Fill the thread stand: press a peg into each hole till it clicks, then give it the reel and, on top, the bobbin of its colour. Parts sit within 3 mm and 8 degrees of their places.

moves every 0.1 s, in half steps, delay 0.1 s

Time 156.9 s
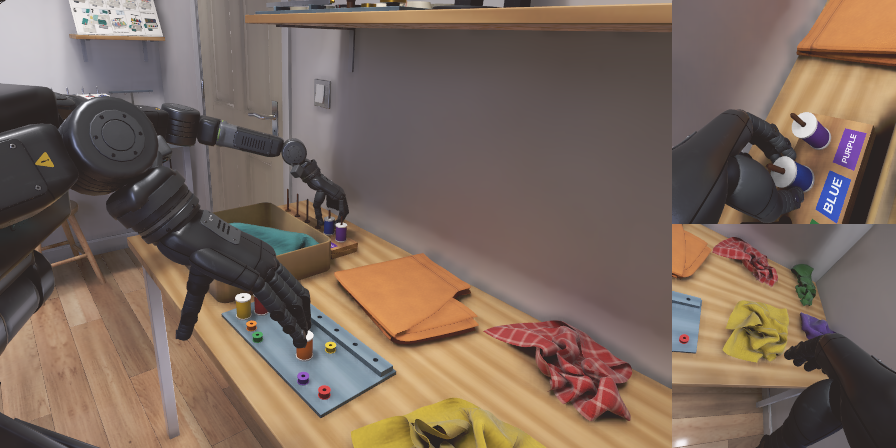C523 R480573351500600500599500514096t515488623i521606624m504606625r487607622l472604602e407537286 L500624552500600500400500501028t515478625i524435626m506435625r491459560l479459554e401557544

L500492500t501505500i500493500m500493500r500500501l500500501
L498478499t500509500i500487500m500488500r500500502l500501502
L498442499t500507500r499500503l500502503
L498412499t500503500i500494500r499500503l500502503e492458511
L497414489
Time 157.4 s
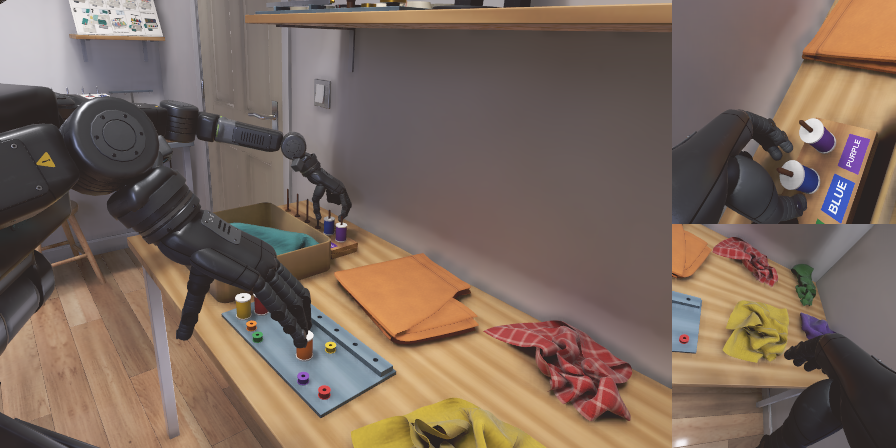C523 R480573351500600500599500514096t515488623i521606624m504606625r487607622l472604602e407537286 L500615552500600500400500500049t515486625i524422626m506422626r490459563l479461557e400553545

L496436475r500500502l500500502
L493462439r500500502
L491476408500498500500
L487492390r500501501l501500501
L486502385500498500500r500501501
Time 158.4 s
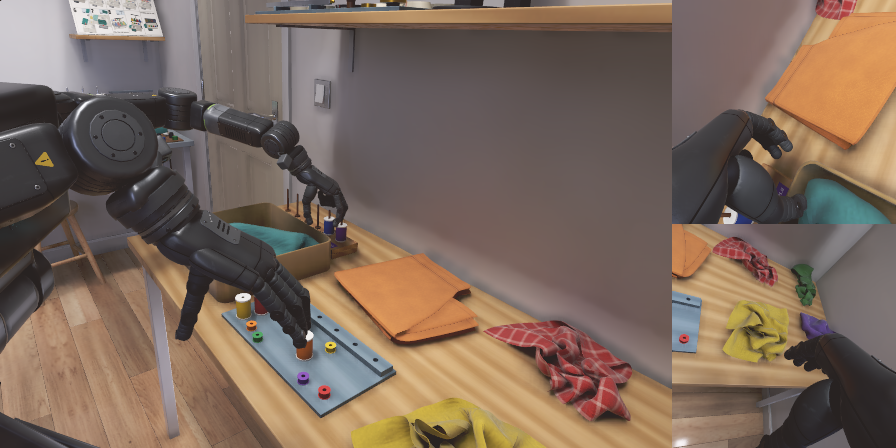C523 R480573351500600500599500514096t515488623i521606624m504606625r487607622l472604602e407536286 L496608507500600500400500498048t515485625i524422626m506422626r490460566l479461560e402548544

L487510386498498499500e545508472
L486510388e546504470
L486508388500498500500e552506463
L486508385e556510456
L486510385500498500500e557514449
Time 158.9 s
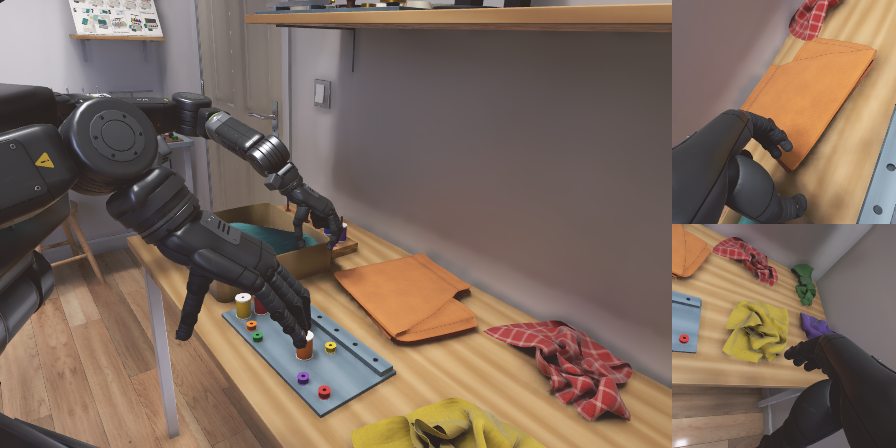C523 R480573351500600500599500514096t515488623i521606624m504606625r487607622l472604602e407537286 L493611479500600500400500496048t515485625i524422626m506422626r490460566l479461560e414550536

L487510386e559514443
L488510389500498500500e560514437
L487514390e558516432
L486520397500498500500e552520430
L490526415e539524437
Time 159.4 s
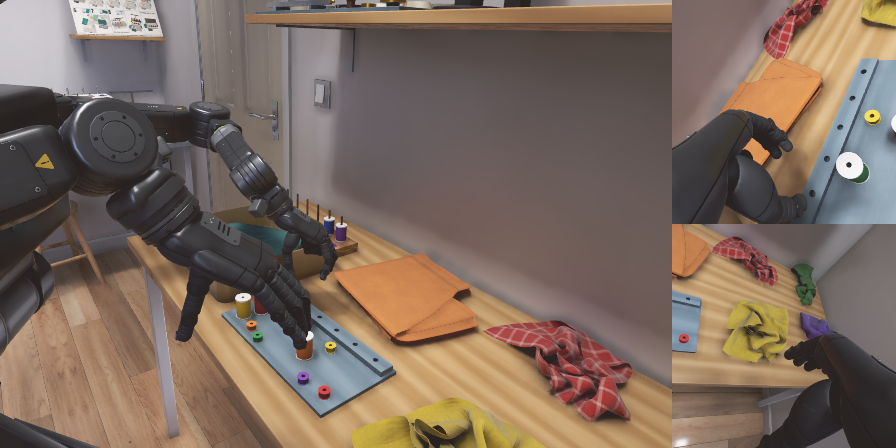C523 R480573351500600500599500514096t515488623i521606624m504606625r487607622l472604602e407537286 L490614451500600500400500495048t515485625i524422626m506422626r490460566l479461560e429554520

L491534438e527526451
L494532465e515522469
L495528484e507518483
L497514496
hold
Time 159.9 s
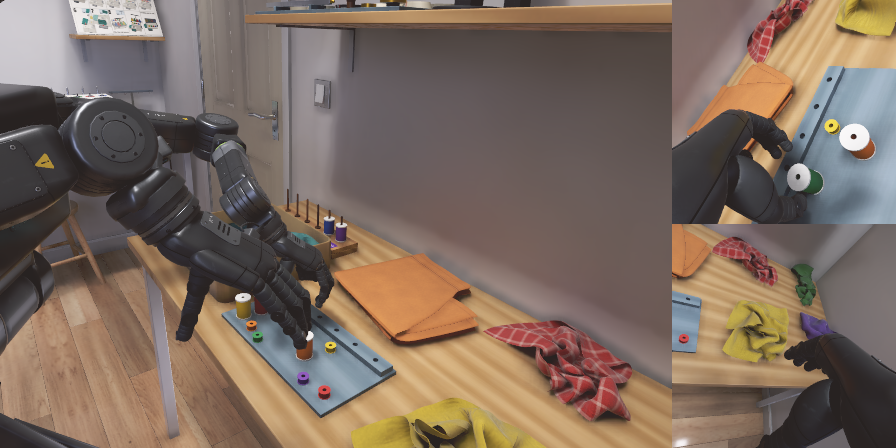C523 R480573351500600500599500514096t515488623i521606624m504606625r487607622l472604602e407537286 L489622442500600500400500494048t515485625i524422626m506422626r490460566l479461560e432559513

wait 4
L498498504
hold
hold
L499498502
hold
hold
L497516501t500494500i500506500m500505500
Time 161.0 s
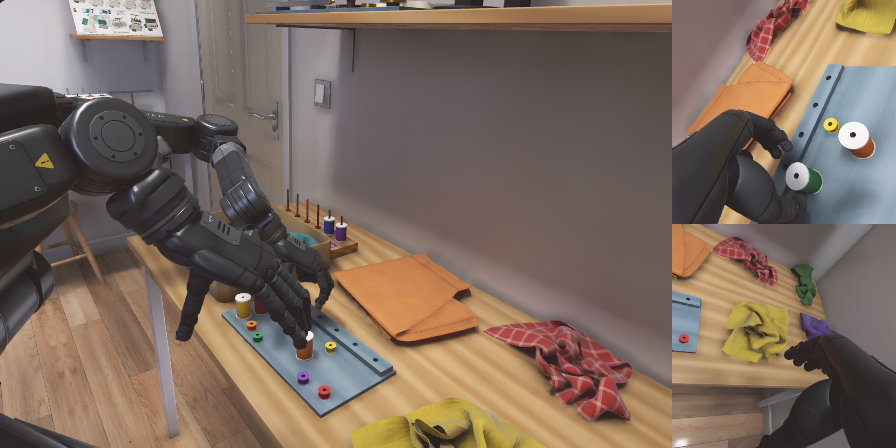C523 R480573351500600500599500514096t515488623i521606624m504606625r487607622l472604602e407537286 L489622442500600500400500494048t515485625i524422626m506422626r490460566l479461560e432559513

L496534503
L496540503i500506500m500505500
L498532504t500495500i500507500m500506500
L499518502t500495500i500507500m500506500
Lt500495500i500507500m500506500
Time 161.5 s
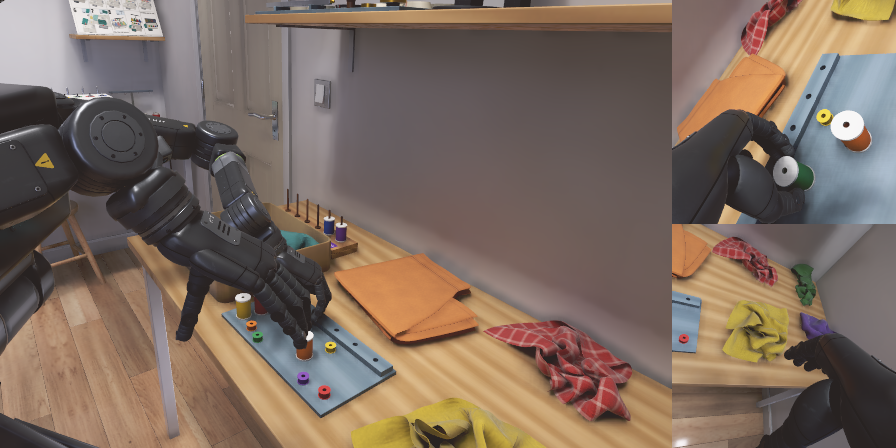C523 R480573351500600500599500514096t515488623i521606624m504606625r487607622l472604602e407537286 L489630442500600500400500494031t515477625i524432626m506430626r490460566l479461560e432563512

Lt500495500i500507500m500506500
Lt500497500m500506500
Lt500499499i499502499m500506499
Lt500496499i499504499m500501499
Lt501491498i499506498m500501499r500500499l500499499
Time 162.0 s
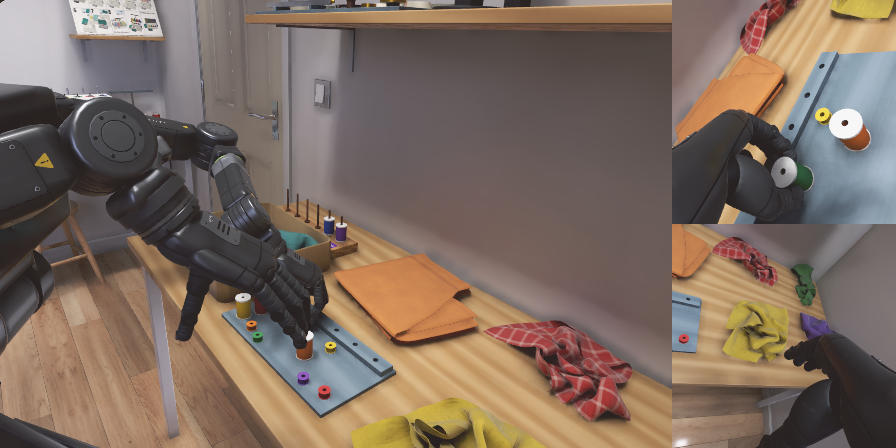C523 R480573351500600500599500514096t515488623i521606624m504606625r487607622l472604602e407537286 L489630442500600500400500494026t515477625i524436626m506437626r490460566l479461560e432563512

L499492502t501489498m500501499r500500497l500500498
L497482501m500502499l501500497
L499464506t501491499m500503499r500500497l501500497e502476508
L499446515r500500497e499462518
L499432538
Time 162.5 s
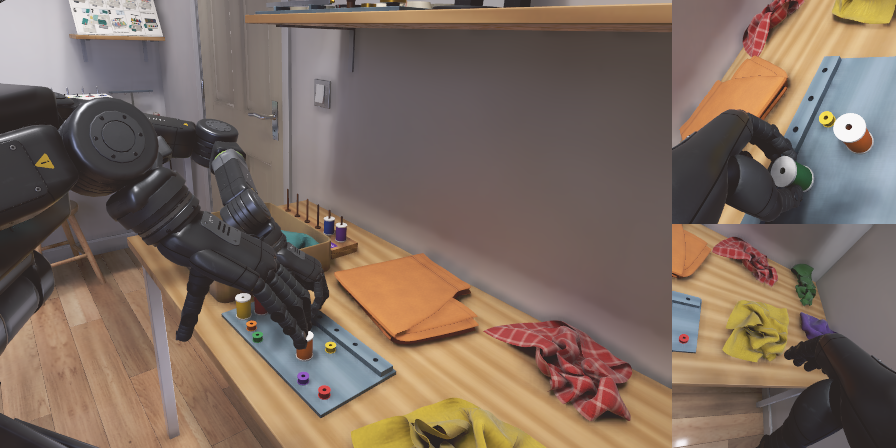C523 R480574351500600500599500514096t515488623i521606624m504606625r487607622l472604602e407537286 L489624443500600500400500495024t514476625i524436626m506436625r490460562l479461556e432559514

L500430571r500499498l500499498
L501440598499502502500
L500456612
L502468617500504500500r500499498l500499499e436470575
L501474619
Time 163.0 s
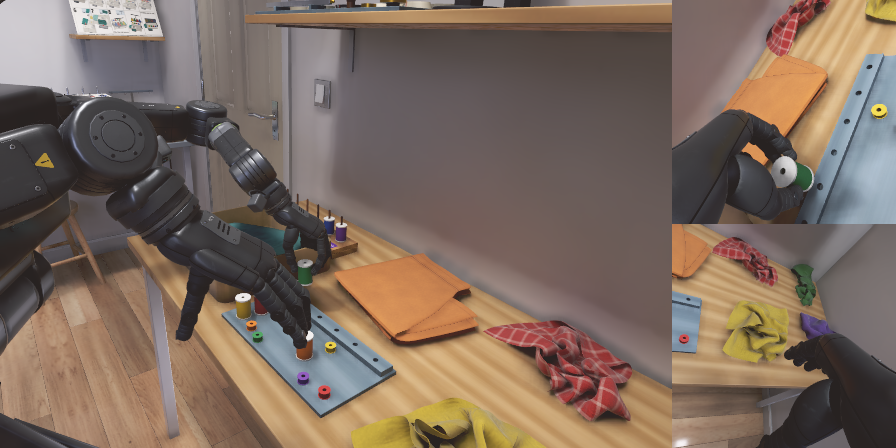C523 R480573351500600500599500515096t515488623i521606624m504606625r487607622l472604602e407537286 L489611466500600500400500496024t514476625i524436626m506436625r490459560l479460554e420551530

L500474621500502500500
L500474621500502500500
L502474622500504500500
L501474619e433482543
L501474619e440482535
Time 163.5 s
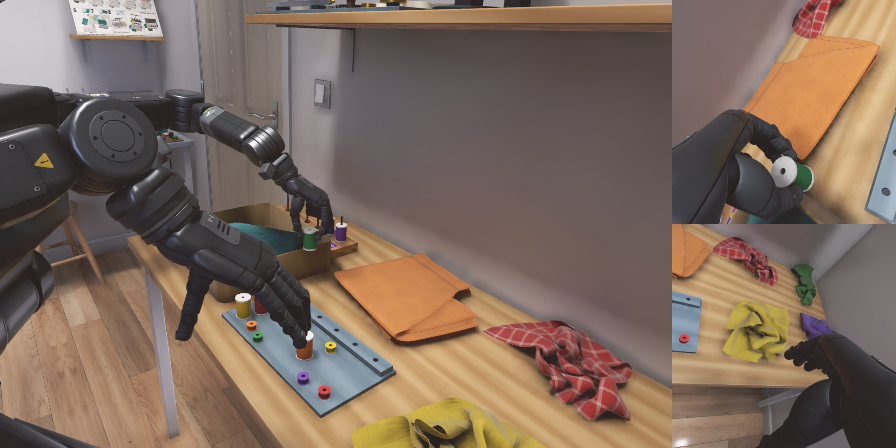C523 R480573351500600500599500514096t515488623i521606624m504606625r487607622l472604602e407537286 L490605495500600500400500499024t514476625i524436626m506436625r490459559l478459553e403547544

L501474619500502500500e442484530
L501476619e453490522
L503474620500504500500e458492518
L503474620e465494515
L503474620e474496511
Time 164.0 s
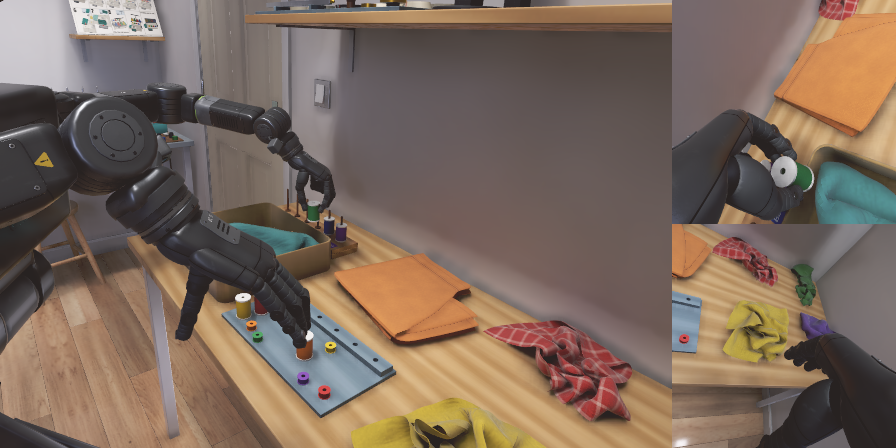C523 R480573351500600500599500514096t515488623i521606624m504606625r487607622l472604602e407537286 L491599525500600500400500501024t514476625i524436626m506436625r490459559l478459553e392544549

L501474619501502498500e477498508
L502474617501504498500e491498504
L500484616
L501498610
L500518591502502501500
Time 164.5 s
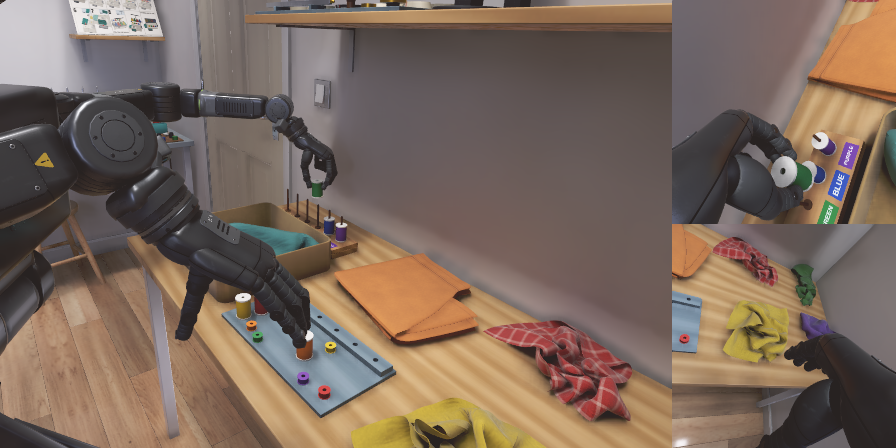C523 R480573351500600500599500514096t515488623i521606624m504606625r487607622l472604602e407537286 L491595554500600499400500502024t514476625i524436626m506436625r490459559l478459553e390545550

L500538562
L501544532
L499536513
L499520502
hold
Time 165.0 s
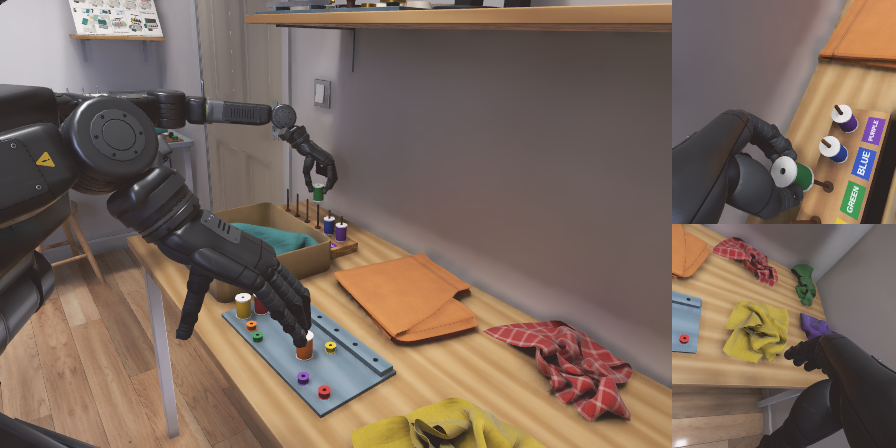C523 R480573351500600500599500514096t515488623i521606624m504606625r487607622l472604602e407537286 L491604563500600500400500503024t514476625i524436626m506436625r490459559l478459553e392548549

hold
L498498499
hold
Lt502491498m500502500
hold
hold
